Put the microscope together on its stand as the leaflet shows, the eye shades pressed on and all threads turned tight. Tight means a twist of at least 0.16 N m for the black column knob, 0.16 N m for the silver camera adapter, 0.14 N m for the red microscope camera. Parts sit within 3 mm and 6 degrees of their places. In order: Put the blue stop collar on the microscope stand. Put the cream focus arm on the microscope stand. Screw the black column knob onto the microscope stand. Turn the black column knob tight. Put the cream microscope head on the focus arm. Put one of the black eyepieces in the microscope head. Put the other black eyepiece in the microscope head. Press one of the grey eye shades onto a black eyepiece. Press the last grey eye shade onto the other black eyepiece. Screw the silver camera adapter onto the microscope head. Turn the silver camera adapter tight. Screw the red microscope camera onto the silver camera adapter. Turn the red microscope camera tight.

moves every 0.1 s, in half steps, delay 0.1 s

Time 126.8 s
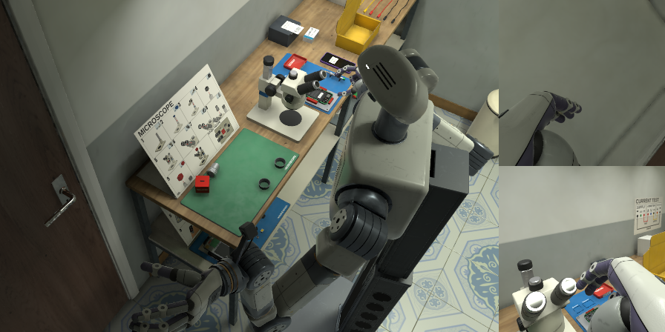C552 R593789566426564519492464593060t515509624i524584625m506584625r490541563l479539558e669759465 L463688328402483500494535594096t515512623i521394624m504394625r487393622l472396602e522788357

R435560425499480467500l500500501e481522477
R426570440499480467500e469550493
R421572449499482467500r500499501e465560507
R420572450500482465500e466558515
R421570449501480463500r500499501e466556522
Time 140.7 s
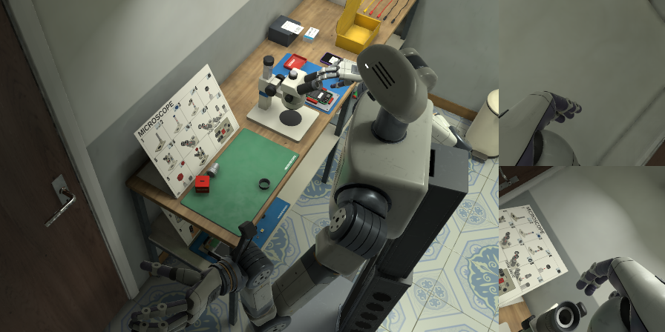C552 R580782563438571534422438486059t515509625i524584625m507584625r490540566l478539559e664770483 L462688329402483500494535594096t515512623i521394624m504394625r487393622l472396602e522788357

R442550417491494481500e517474482
R433560421490492478500
R430564426489492475500
R427564427490492473500
R426564428489492472500e494510553
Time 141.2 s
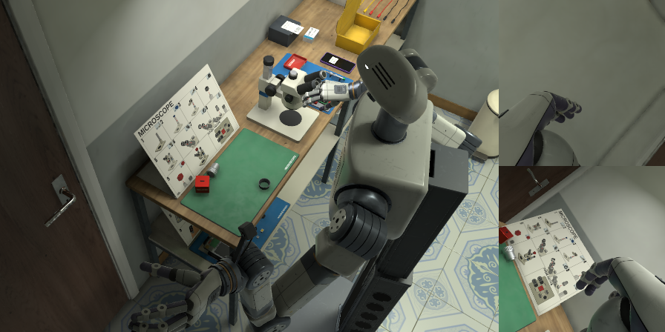C552 R566795544451584525413453486059t515509625i524584625m507584625r490540566l478539559e668764480 L462688329402483500494535594096t515512623i521394624m504394625r487393622l472396602e522788357

R426564428489492472500e471542545
R425566430487492471500e448568537
R426566433488492470500e433580527
R428568434488492470500e421582523
R428568434490492471500e413580518
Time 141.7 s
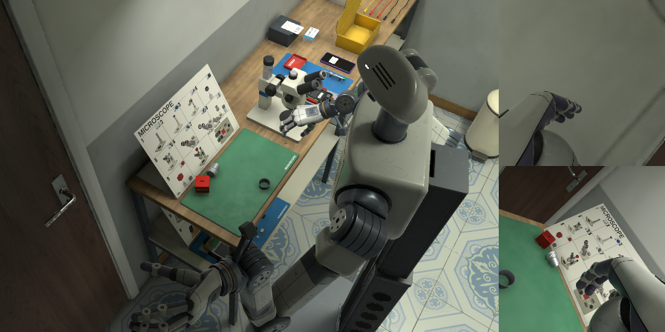C552 R549811526471595513405473484059t515509625i524584625m507584625r490540566l478539559e660775490 L462688329402483500494535594096t515512623i521394624m504394625r487393622l472396602e522788357

R429570432489492472500e410574512
R429572432490492473500e408564510
R431576436489492475500e416552513
R436578439490494478500e426538523
R450580454491496483500e446524528
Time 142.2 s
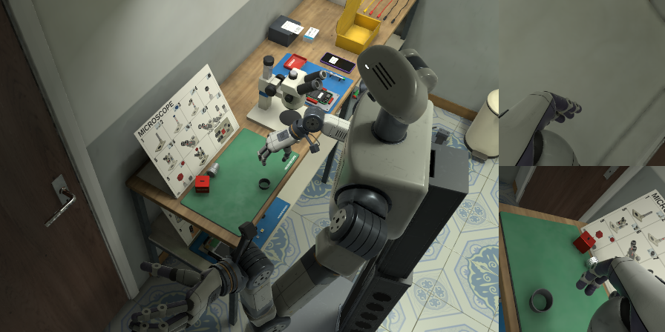C552 R533829509493600503402494479059t515509625i524584625m507584625r490540566l478539559e639792493 L462688329402483500494535594096t515512623i521394624m504394625r487393622l472396602e522788357

R466576468495496488500e461516519
R484550484
hold
hold
hold
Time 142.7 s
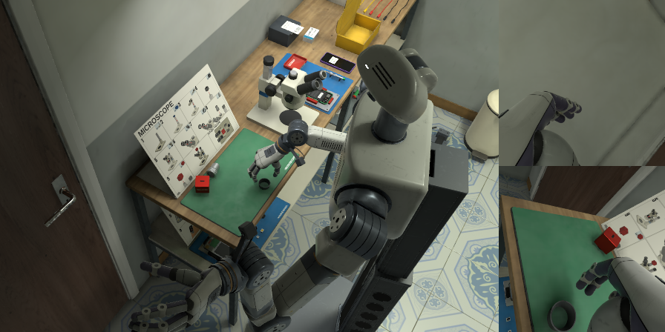C552 R527842503500600500403500477059t515509625i524584625m507584625r490540566l478539559e630796496 L462688329402483500494535594096t515512623i521394624m504394625r487393622l472396602e522788357

hold
R499518502
R499536502
R500546500
R501544498
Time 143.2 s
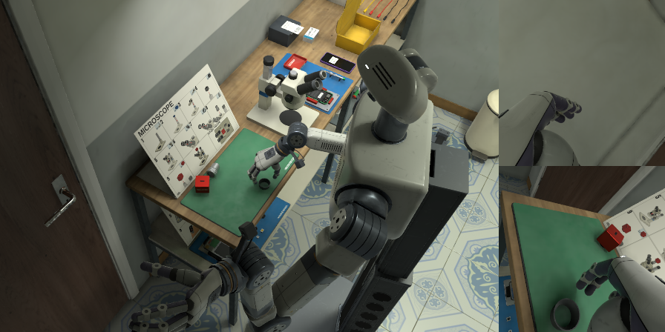C552 R527846503500600500403500477059t515509625i524584625m507584625r490540566l478539559e630796496 L463688329402483500494535594096t515512623i521394624m504394625r487393622l472396602e522788357

R501536498
R500526500
R500514500
hold
hold
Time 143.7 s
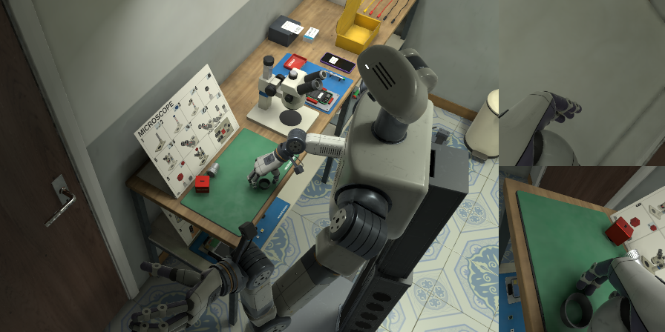C552 R527853503500600500403500477059t515509625i524584625m507584625r490540566l478539559e630796496 L463688329402483500494535594096t515512623i521394624m504394625r487393622l472396602e522788357

hold
Rt500505500i500495500m500495500
hold
Rt500505500i500495500m500495500
Rt500504500i500495500m500495500
Rt500504500i500495500m500495500
Rt500504500i500495500m500495500
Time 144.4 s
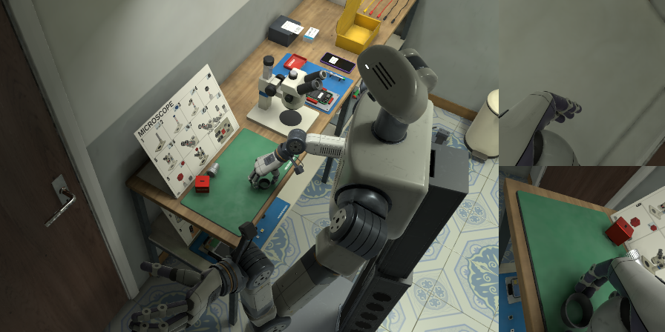C552 R527853503500600500403500477048t515515625i524578625m507578625r490540566l478539559e630796496 L463688329402483500494535594096t515512623i521394624m504394625r487393622l472396602e522788357

Rt500504500i500495500m500495500
Rt500504500i500495500m500495500
Rt500501500i500495500m500495500
Rt500504499i500498499m500498499
Rt501514497i499495499m500495498r500500498l501500498
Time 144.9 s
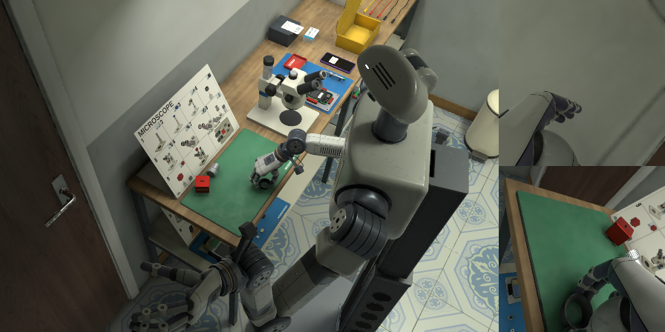C552 R527853503500600500403500477039t515517625i524571626m507571626r490540566l478539559e630796496 L463688329402483500494535594096t515512623i521394624m504394625r487393622l472396602e522788357

Rt502524495i499492498m499492497r500500497
Rt502524494i499490498m499490497l501500497
Rt501523494i499487497m499489496r500500497
Rm500488496r500500497l501500498
Rr500500497l501500498
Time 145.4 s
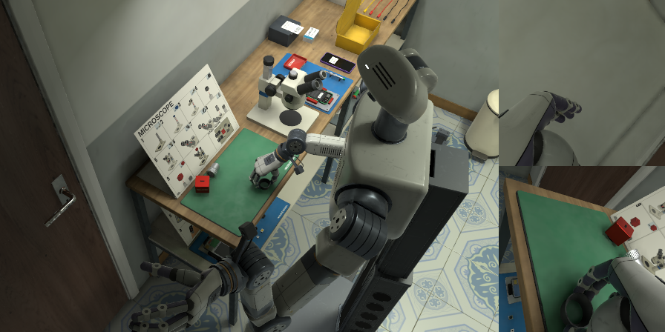C552 R527853503500600500403500477036t515521624i524572625m506571625r490540563l479539556e630796496 L463688329402483500494535594096t515512623i521394624m504394625r487393622l472396602e522788357

Rr500500497l500500498
hold
R500486500499500502500r500500497l500500498
R502464501
R521446501500502504500
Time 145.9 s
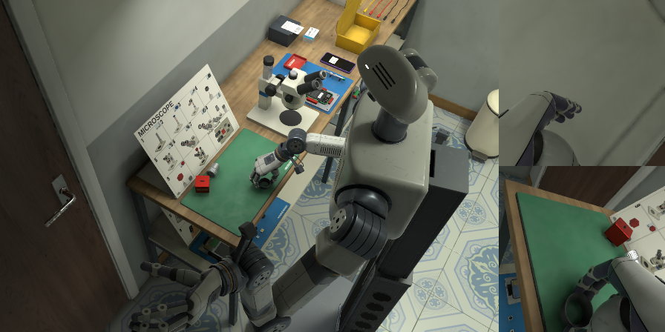C552 R527851503499600500403499477036t515521624i524571625m506571625r491540559l479539553e630796496 L462688329402483500494535594096t515512623i521394624m504394625r487393622l472396602e522788357

R551444500502504508500r499501499l500501499e562472481
R582452502503508511500
R601462511504508514500
R605462527505510515500r500501499l500501499
R599452545506510517500
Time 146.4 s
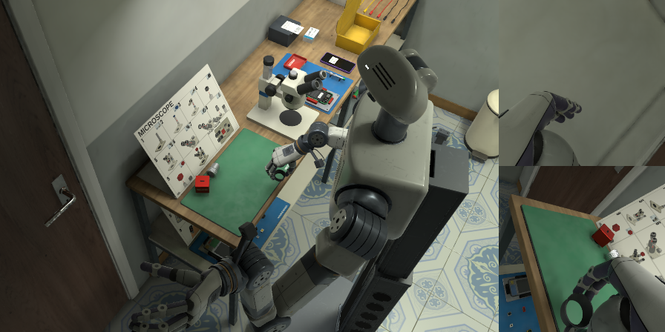C552 R543839505491600502402492482036t515521624i524571625m506571625r490541557l479540552e646787492 L463688328402483500494535594096t515512623i521394624m504394625r487393622l472396602e522788357

R587440556507510520500
R577434562507510520500t502523494r500502499l500501499
R568434561505512519500e572384531
R559438561505512519500e555408498
R556440559506512517500e531454432
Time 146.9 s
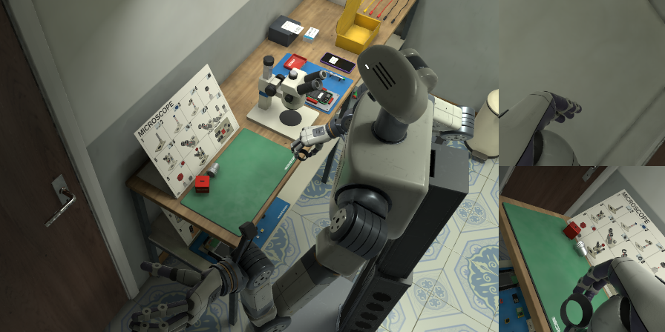C552 R560826517477597508403478489036t515521624i524571625m506571625r490543556l478542551e670761498 L463688329402482500494535594096t515512623i521394624m504394625r487393622l472396602e522788357

R556436563507512520500e511492383
R560430563506512522500e497506380
R562428567507512523500e493504405
R562428572507512523500e485516424
R560426575507512523500e468540432
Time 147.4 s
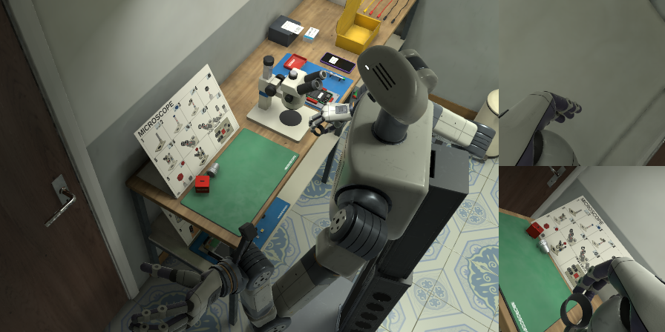C552 R575807534461591516408461497036t515521624i524571625m506571625r490543556l478542551e674755477 L463689328402483500494535594096t515512623i521394624m504394625r487393622l472396602e522788357

R560428575506514522500e460554451
R557428576506514522500e461554475
R555432577506512522500e473546503
R549432582507512520500
R542438590505510519500
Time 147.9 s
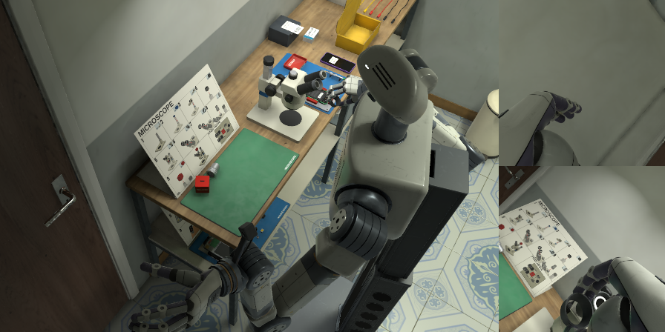C552 R589789552447581525417444504036t515521624i524571625m506571625r490543556l478542551e666765468 L462688328402483500494535594096t515512623i521394624m504394625r487393622l472396602e522788357

R522452597506510517500
R501470600504510516500
R477494591504510514500
R464514576503508511500e474532564
R458530554504506509500e472532544
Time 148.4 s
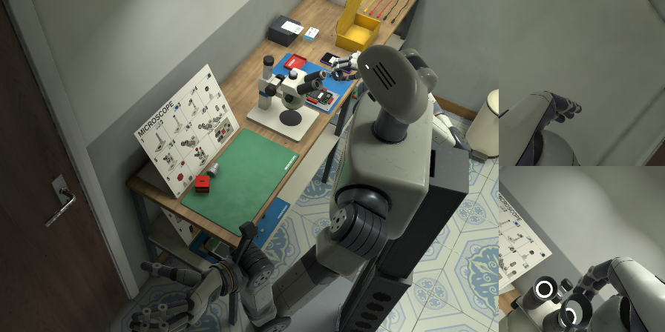C552 R590781575439572532426433508036t515521624i524571625m506571625r490543556l478542551e664771483 L463688329402483500494535594096t515512623i521394624m504394625r487393622l472396602e522788357

R462534536
R476524516
hold
hold
hold
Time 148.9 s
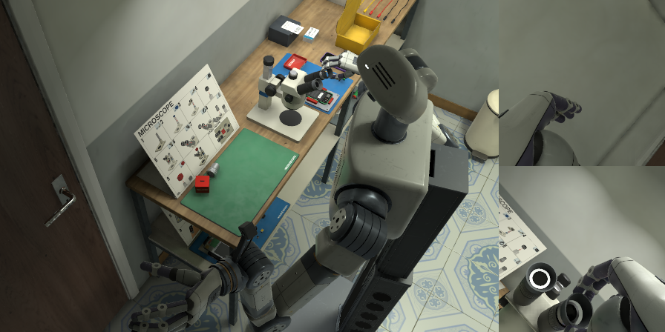C552 R583786582437570534428431508036t515521624i524571625m506571625r490543556l478542551e659776491 L462688329402483500494535594096t515512623i521394624m504394625r487393622l472396602e522788357

hold
R498502499
R496502500500502500500
R492506502
R491508504
R490512506
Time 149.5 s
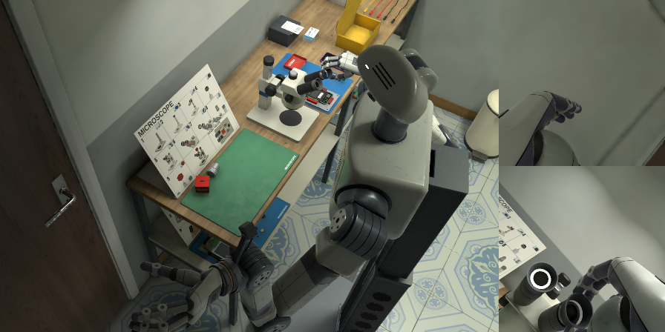C552 R583787582437570535428431509036t515521624i524571625m506571625r490543556l478542551e659777490 L463688329402483500494535594096t515512623i521394624m504394625r487393622l472396602e522788357

R490510506
R494508503
hold
hold
Rt502512498i499493499m500494499
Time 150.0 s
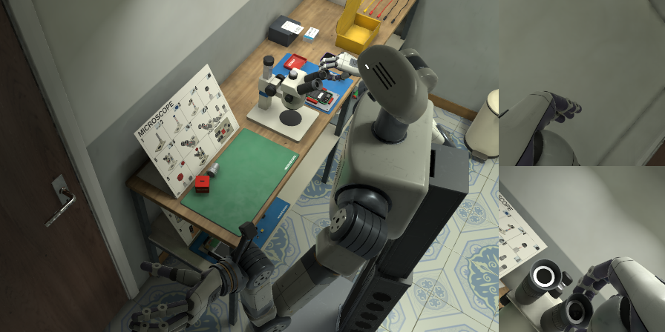C552 R581788583437570535428431509036t515520624i524571625m506571625r490543556l478542551e657778491 L463688329402483500494535594096t515512623i521394624m504394625r487393622l472396602e522788357

R499502502t501500500i500499500m500499500
Rt500498500i500502500m500502500
R500500500t500496500i500504500m500504500
R505494499t500496500i500505500m500505500
R511488493
R517482491t500499500r500499502l500499501
R516482489m500501500r500498506l501498505
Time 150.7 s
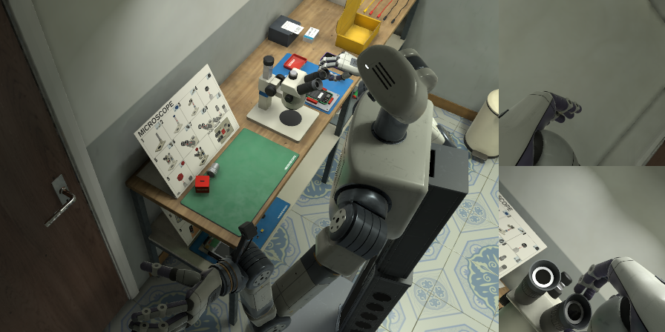C552 R582788582437570535428431509046t515515624i524576626m506576625r490543556l478542551e658777490 L462688329402483500494535594096t515512623i521394624m504394625r487393622l472396602e522788357

R509488493t500501500i499501500m500501500r500499505l500498504
R504496498r500499503l501498506
Rr500498503
Rr500498504l501499504
hold
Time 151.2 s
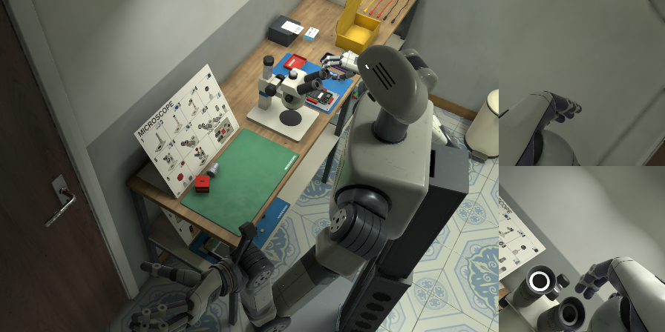C552 R584785581437570535428431509047t515516624i524578625m506577625r490541562l479539557e659776489 L462688329402483500494535594096t515512623i521394624m504394625r487393622l472396602e522788357

Rt500505500i500495500m500495500r500501503
hold
Ri500495500m500495500
Rt500504500i500495500m500495500
Rt499504500i500495500m500495500
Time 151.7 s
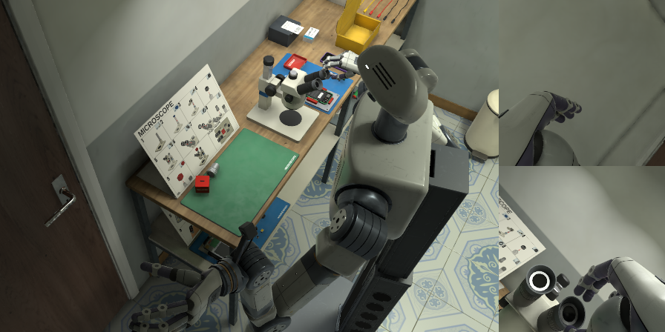C552 R584785581437570535428431509038t516520624i523573625m506573625r490540566l479539559e659776489 L463688329402483500494535594096t515512623i521394624m504394625r487393622l472396602e522788357

hold
Rt499500500i500499500m500499500
R497502501t501507499i500496499m500496499r500500499l500501499
R494506503t500502500i500499500m500499500r499500500l500501500
R492508505t501507499i500496499m500497499r500500499
